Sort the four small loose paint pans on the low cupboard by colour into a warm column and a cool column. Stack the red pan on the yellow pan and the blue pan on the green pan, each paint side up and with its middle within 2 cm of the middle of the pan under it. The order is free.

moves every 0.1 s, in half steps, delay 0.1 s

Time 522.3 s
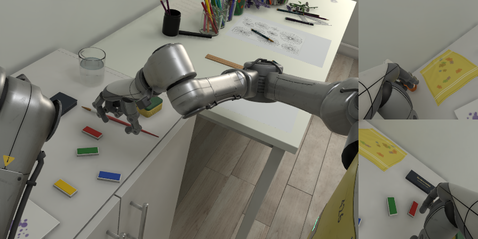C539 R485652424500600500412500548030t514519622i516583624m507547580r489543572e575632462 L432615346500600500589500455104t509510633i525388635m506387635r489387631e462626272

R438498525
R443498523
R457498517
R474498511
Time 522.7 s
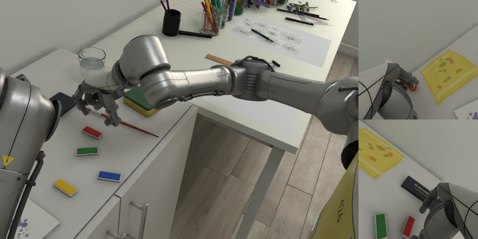C539 R473652429501600500412501548030t514519622i516583624m507547580r489544572e568630460 L432615346500600500589500455104t509510633i525388635m506387635r489387631e462626272

R488498505
hold
hold
hold
R502508499
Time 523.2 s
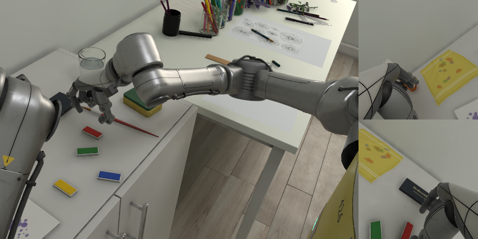C539 R470652431500600500412500548030t514519622i516583624m507547580r489544572e566630460 L432615346500600500589500455104t509510633i525388635m506387635r489387631e462626272

R502522499
R502536499e507516496
R501546498e509518497
R502544501
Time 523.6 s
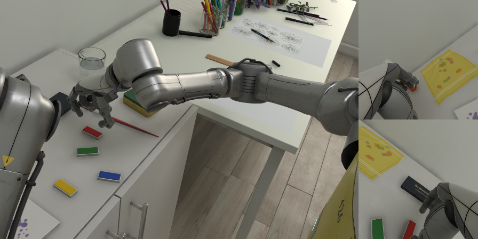C539 R470657430500600500412500548030t514519622i516583624m507547580r489544572e568632459 L432615346500600500589500455104t509510633i525388635m506387635r489387631e462626272

R502536501
R502524499
R501514498
hold
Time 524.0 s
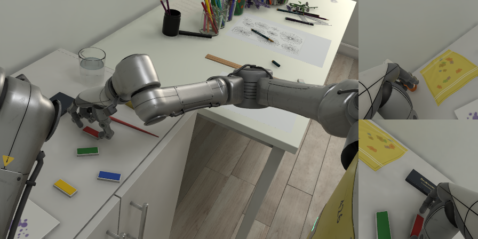C539 R470664431500600500412500548030t514519622i516583624m507547580r489544572e570635459 L432615346500600500589500455104t509510633i525388635m506387635r489387631e462626272

R502500499
hold
hold
Rt500501500i500498500
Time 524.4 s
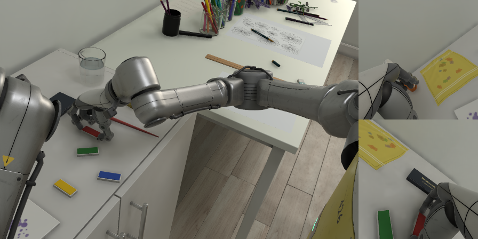C539 R470665430500600500412500548028t515520623i516581624m507547580r489544572e570636458 L432615346500600500589500455104t509510633i525388635m506387635r489387631e462626272

Rt501504500i501495500
hold
Rt500501500i500498499r500500499
Rt500504499i500496498m500500497r500500497
Rt500504499r500500497
Rt500505499m500500496r500500497
R502490501t500505499i500496500m500500497r500500497
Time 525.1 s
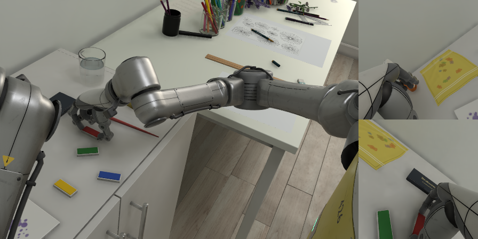C539 R470665430500600500412500548026t515521622i517579622m507547578r489544569e570636458 L432615346500600500589500455104t509510633i525388635m506387635r489387631e462626272

R501478498t500504499m500500497r500500497
R500460492500502500500m500500497r500500497
R499446481t500504499i501495499m500500497r500501497
R495444455500504500500
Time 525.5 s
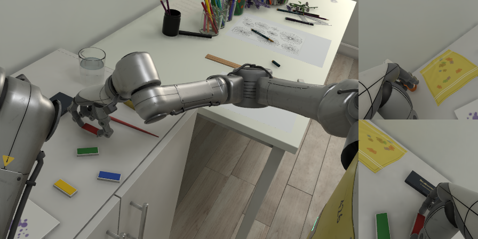C539 R470661430500600500413500549026t515521622i517580623m507547574r489544565e568634459 L432615346500600500589500455104t509510633i525388635m506387635r489387631e462626272

R491454426500506500500t500505500m500501497r500501498
R488472400e429498458
R487486390501504498500
R486494385500504500500
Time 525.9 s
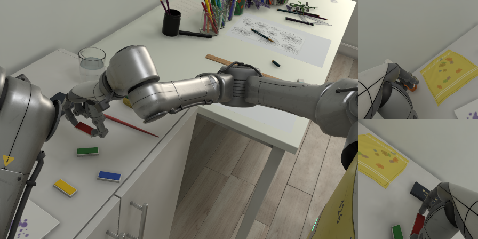C539 R468652417500600500414500551026t515522622i517579623m507548570r489545563e558632454 L432615346500600500589500455104t509510633i525388635m506387635r489387631e462626272

R487498390500506500500
R489500403500506500500e438498442
R491498418500504500500e446474463
R494498442500502500500e460466480
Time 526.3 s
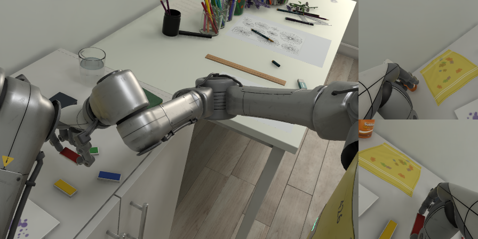C539 R465651392500600500417500555026t515522623i517579623m507548570r489545562e541632439 L432615346500600500589500455104t509510633i525388635m506387635r489387631e462626272

R496498463500502500500e475478486
R499498481e488488492
hold
R504498501498500499500
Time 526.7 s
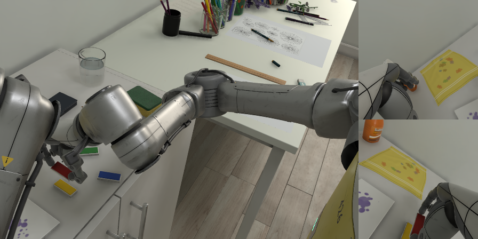C539 R464651385500600501417500556026t515522623i517579623m507548570r489545562e537629437 L432615346500600500589500455104t509510633i525388635m506387635r489387631e462626272

hold
hold
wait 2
R501498502
hold
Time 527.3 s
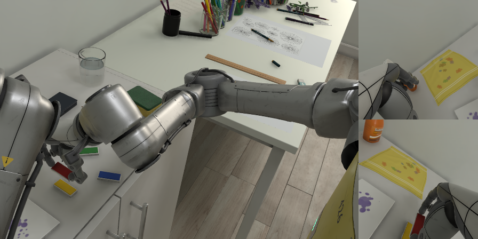C539 R464651385500600500417500556026t515522623i517579623m507548570r489545562e537629438 L432615346500600500589500455104t509510633i525388635m506387635r489387631e462626272

hold
hold
R502508501e501496504
R504518501e503492509
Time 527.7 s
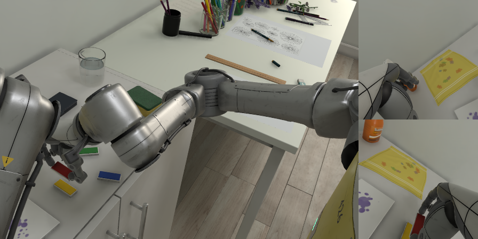C539 R464652385500600500417500556026t515522623i517579623m507548570r489545562e537629438 L432615346500600500589500455104t509510633i525388635m506387635r489387631e462626272

R504530501e506490514
R504536501e508500509
R502536501e509510505
R502528501
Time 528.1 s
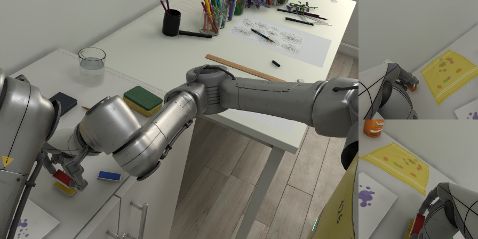C539 R464659386500600500417500556026t515522623i517579623m507548570r489545562e538627440 L432615346500600500589500455104t509510633i525388635m506387635r489387631e462626272

R502520501
R504512501
hold
R502502501
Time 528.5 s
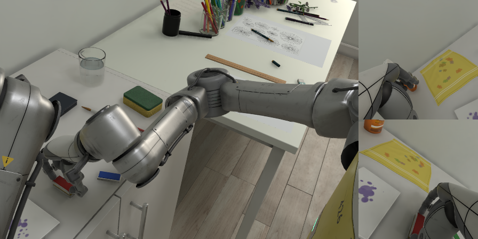C539 R464662386500600500417500556026t515522622i517579623m507548570r489545562e540630440 L432615346500600500589500455104t509510633i525388635m506387635r489387631e462626272

L502498501
hold
Rt501504499i500496499r500501500
Rt500501500i500499500
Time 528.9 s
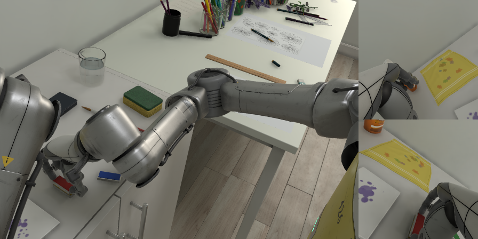C539 R464662386500600500417500556026t515522622i517579623m507548570r489545562e540630440 L432615346500600500589500455104t509510633i525388635m506387635r489387631e462626272

Rt500499500i500501500r500499500
Rr500499500
Rt500499500i500502500
Rt500498500
Ri500502500
Rt500498500
